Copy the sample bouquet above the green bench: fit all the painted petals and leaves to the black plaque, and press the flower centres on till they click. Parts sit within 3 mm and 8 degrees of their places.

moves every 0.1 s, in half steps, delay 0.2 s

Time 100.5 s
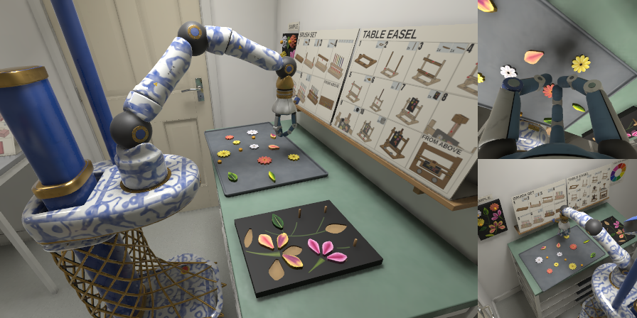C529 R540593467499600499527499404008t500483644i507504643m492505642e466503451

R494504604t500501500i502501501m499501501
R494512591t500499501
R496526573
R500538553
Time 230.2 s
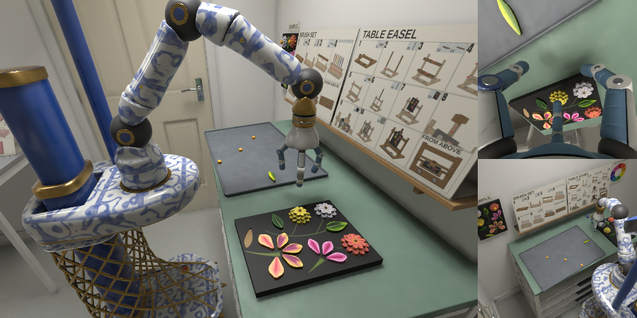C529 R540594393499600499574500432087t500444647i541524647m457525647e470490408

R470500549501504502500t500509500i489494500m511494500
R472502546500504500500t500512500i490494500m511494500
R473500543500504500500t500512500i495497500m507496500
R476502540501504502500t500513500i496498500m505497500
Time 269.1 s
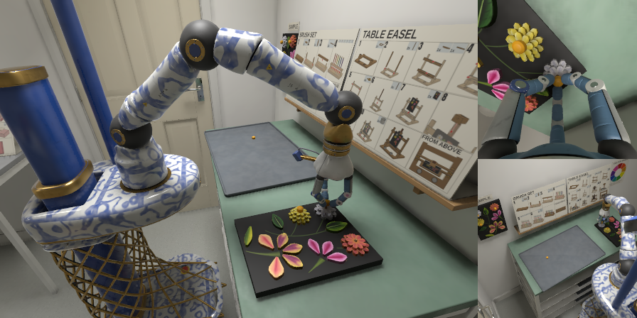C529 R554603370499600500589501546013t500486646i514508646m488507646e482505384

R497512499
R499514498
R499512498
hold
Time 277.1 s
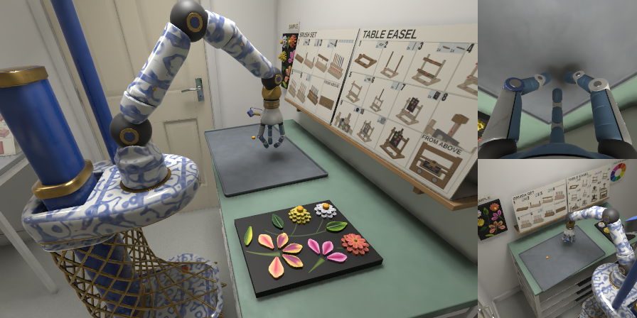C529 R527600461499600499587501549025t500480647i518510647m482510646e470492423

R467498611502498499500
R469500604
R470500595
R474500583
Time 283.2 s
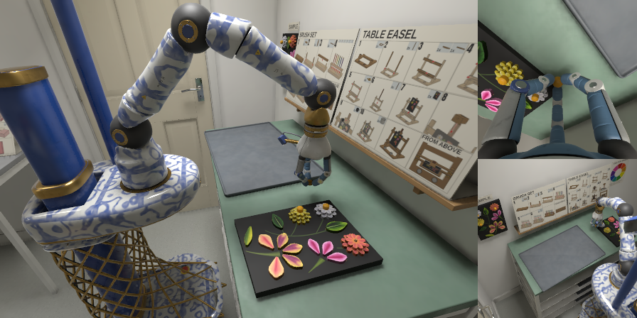C529 R549600386499600500588501548013t500486647i513507647m487508646e477497394

R532500387497502499500
R530500398
R526500410
R522502422
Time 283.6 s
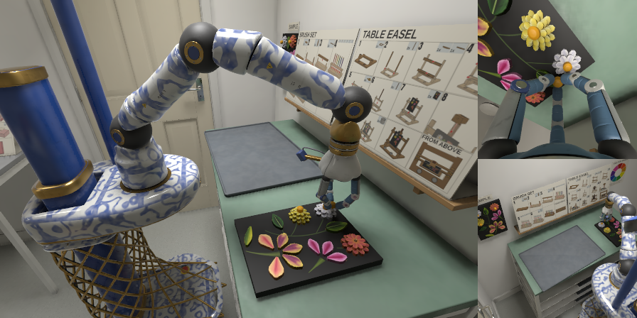C529 R556599361499600500588501547013t500486647i513507647m487508646e482506382

R519506434
R516510450
R512512462
R507512478t500502499i497499499m502498499
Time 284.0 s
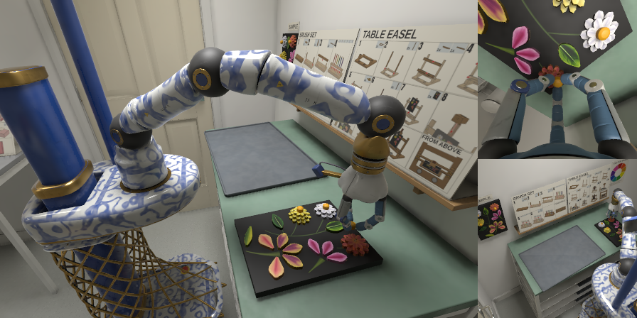C529 R561600345499600500588501547013t500486647i513507647m487508646e487517374

R503510490
R501506497
R500504500
hold
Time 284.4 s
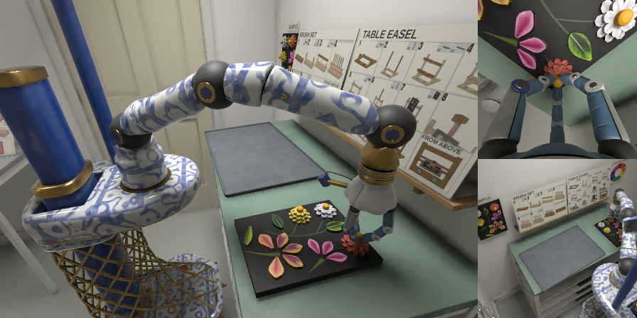C529 R562603341499600500588501547014t500486647i513508647m487508646e488523372

R500502500
hold
hold
hold
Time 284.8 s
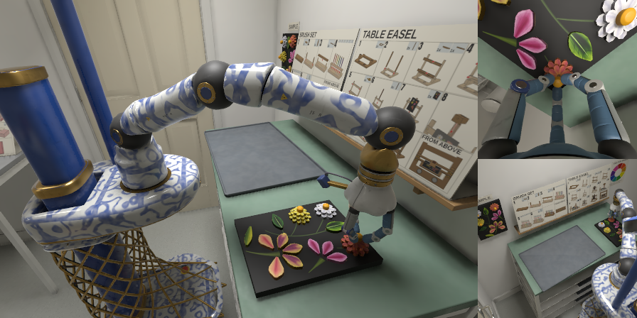C529 R562604341499600499588501547014t500486647i513508647m487507646e488523372

R497502503
R496506506
R498508505
R501510502
R500508500
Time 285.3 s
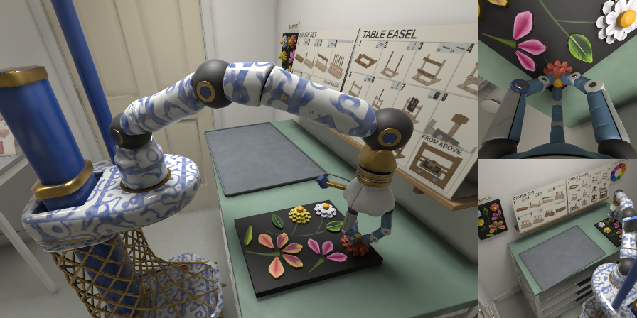C529 R561605341499600499588501547014t500486647i513508647m487507646e488522372

hold
hold
Rt500505497i494496497m506497497
Rt500514492i482490489m518490489
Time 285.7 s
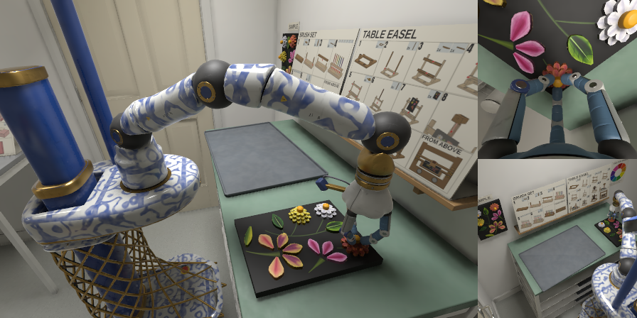C529 R562606341499600499588501547014t500486647i513508647m487507646e488523372

R500502500t500524485i471483477m529483477
R500504500t500528480i466480469m535480469
R500504500
R498504501i467481471
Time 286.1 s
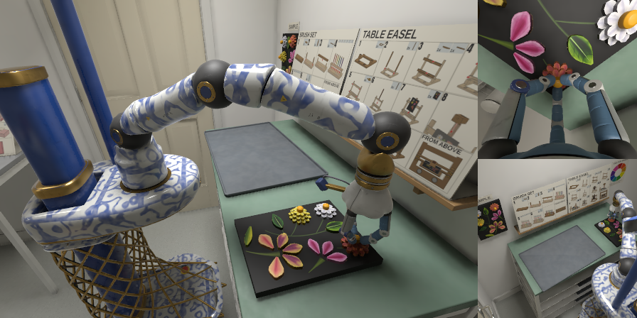C529 R562606341499600499588501547010t500488645i511506646m488507646e488523372

Rt500526482
R500504500
hold
hold
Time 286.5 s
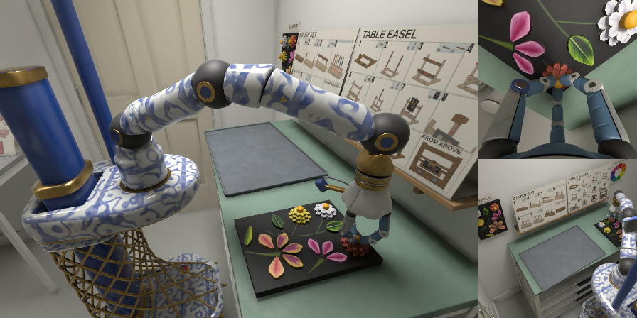C529 R561606341500600499588501547009t500489645i511506645m488507645e488523372

R500506500
R500510500
hold
hold
R500500500t500514493i481490488m519488488
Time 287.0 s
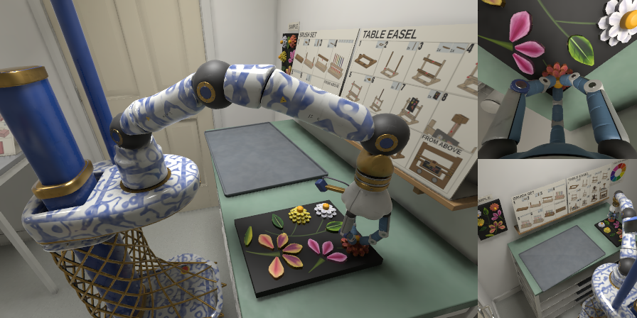C529 R561607341500600499588501547009t500489645i511506645m488507645e488523372

R500492500t500499500i499500500m501500500
R500490500i501500500m499500500
Rt500499499i501500499m499501499
Rt500499499i501501499m499501499
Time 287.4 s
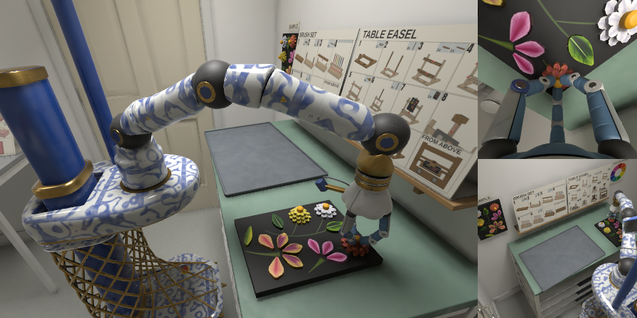C529 R561606341499600499588501547011t500488646i512507646m487508646e488523372

Rt500498500
Rt500497501i502502501
R500502500t500497501i502501501m498501501
R500504500t500497501i502501501
R500504500t500497501
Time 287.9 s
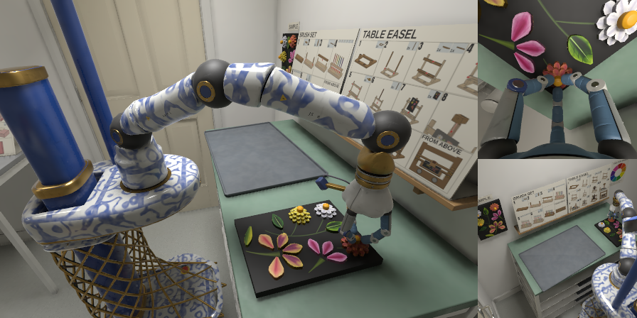C529 R561605341499600499588501547016t500485645i514508646m486509645e488522372

hold
Ri501501500
hold
hold
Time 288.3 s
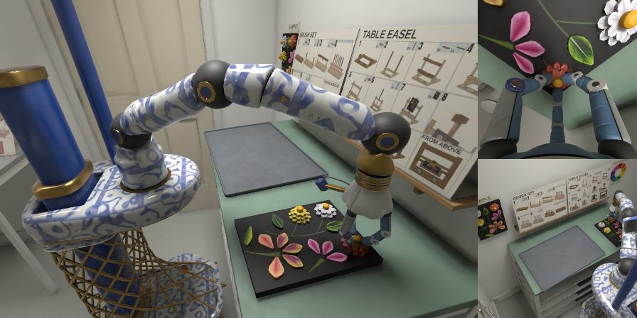C529 R561606341499600499588501547021t500481646i516509646m484510646e488523372

Rt500504500i496498500m503497500
hold
Rt500504500i496498500m504498500
Rt500504500i496497500m500501500
Rt500504500i501500500
Rt500501500i497498499m503498499
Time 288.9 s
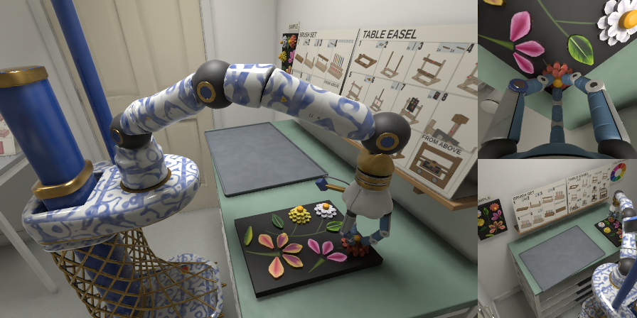C529 R561606341499600499588501547015t500485646i513508647m486508647e488523372

Rt500501499i496498498m505496498
Rt500502499i494497498m506496498
Ri495498498
Rt500503499
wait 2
R500498500
R500496500
R500494500
R500494500
hold
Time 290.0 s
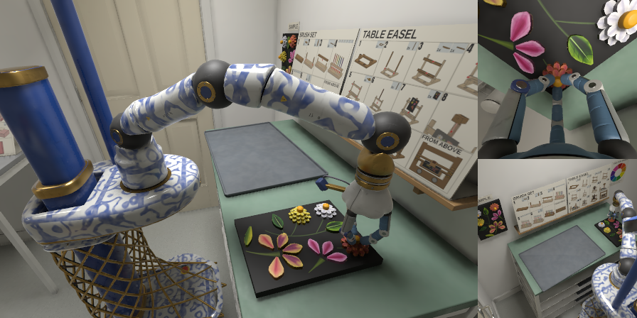C529 R561606341499600499588501547013t500486647i513507647m487507647e488523372

Rm503499499
R500500500t500501499i498499499
hold
Rm501499499
R498502501i499500500m501500500
R498504501t500499501i501500500m499500500
Rt500498501i502501500m499501500
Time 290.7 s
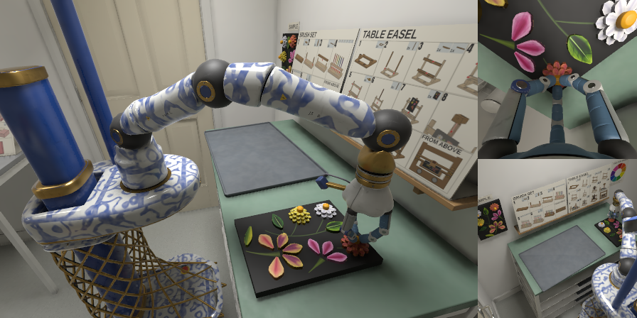C529 R562605341499600499588501547008t500489646i510506646m489506646e488522372

Rt500497501i503501500m498501500
Rt500496500i503502500m497502500
Rt500494500i505503500m494503500
R500500500t500495500m494503500
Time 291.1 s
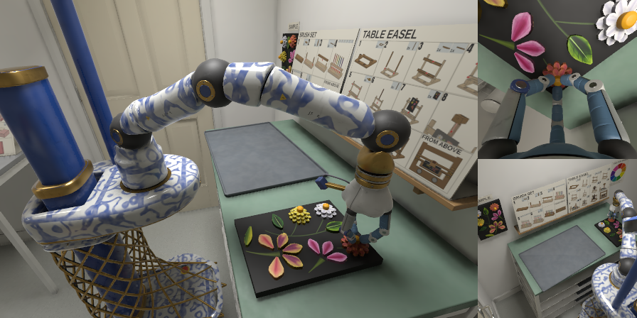C529 R561605341500600499588501547013t500486646i512507646m487507646e488522372

Rt500496500m496502500
R500490500t500495500i505502501m496502501
R500476500t500490501i509505501m493504501
R497458499t500486500i513507500m489507500
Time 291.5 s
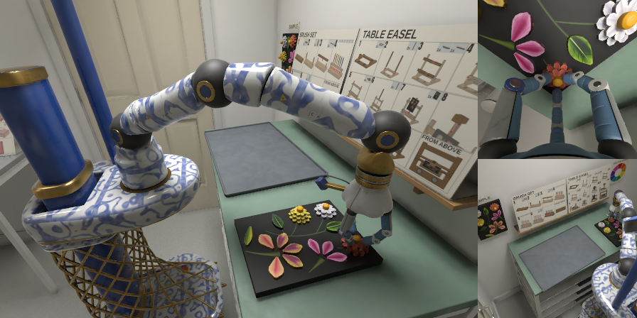C529 R561605341499600499588501547024t500480646i516510646m482510646e488522372

R496444499500498500500t500484500i515508500m486509500
R488426502500494500500t500483500i516509500m484509500
R475412502500488500500t500483500i516509500m484509500
R455412503501476502500t500483500i516509500m484509500
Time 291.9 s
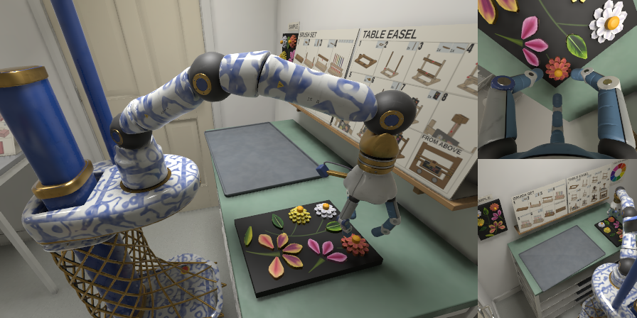C529 R561595341500600499588501548057t500463647i531518647m469518647e487519372

R425428505501460502500t500487500i512507500m488507500
R405454508501448502500
R396480507501444502500e410420502
R400496505501444502500
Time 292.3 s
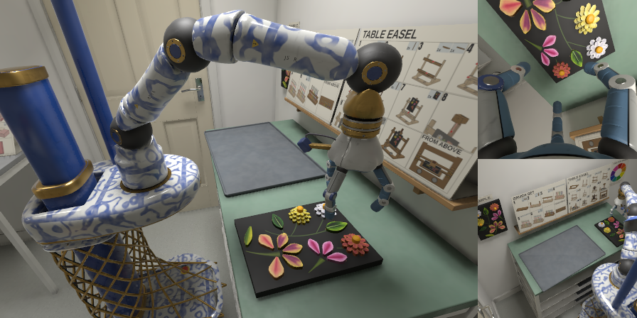C529 R548578342500600499575501567096t500443647i548528647m451528647e476504374

R408500505501448502500
R420502507501456502500
R432504505501464502500
R446506504501470504500
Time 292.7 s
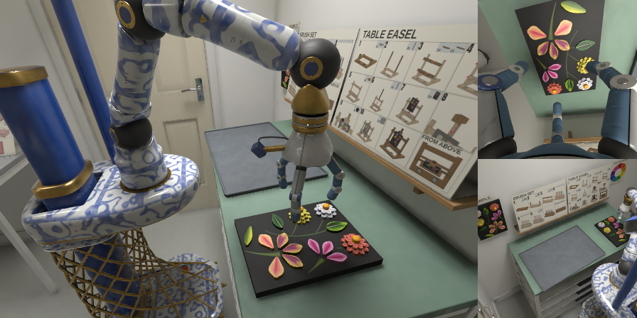C529 R528577343500600499542501591100t500442647i550529647m450529647e458489376

R461508503501478502500
R473510501501486502500
R485508501
R496508499501498502500
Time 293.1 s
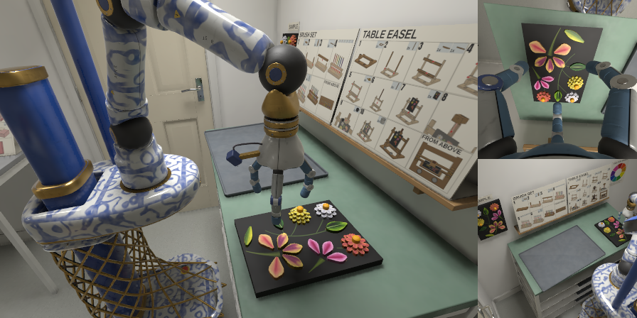C529 R517578344500600499523501597100t500442647i550529647m450529647e449484378

R500506500
hold
hold
R500500500
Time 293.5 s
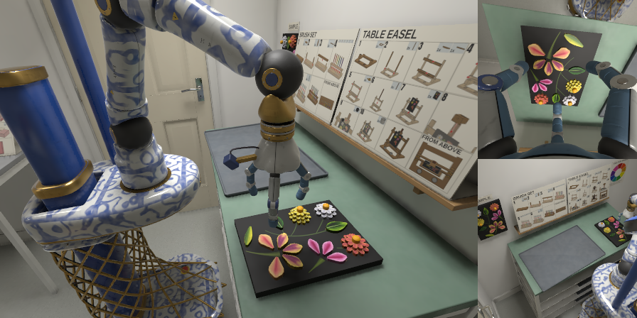C529 R516580344499600500521500598100t500442647i550529647m450529647e449483378

hold
hold
hold
hold
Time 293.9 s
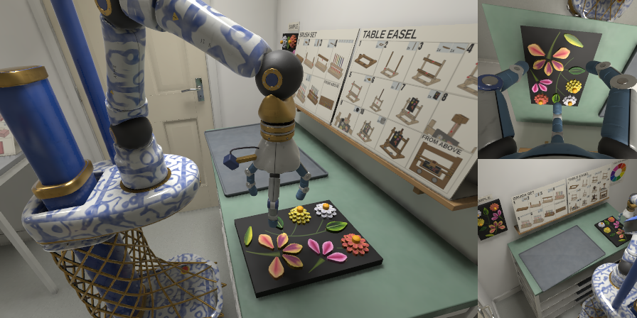C529 R516580344499600500521500598100t500442647i550529647m450529647e449483378

hold
hold
hold
hold
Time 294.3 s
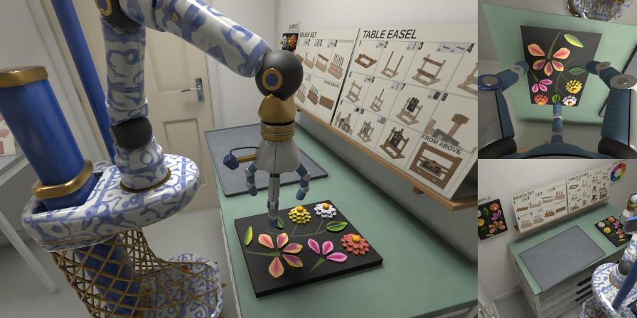C529 R516580344499600500521500598100t500442647i550529647m450529647e449483378

done
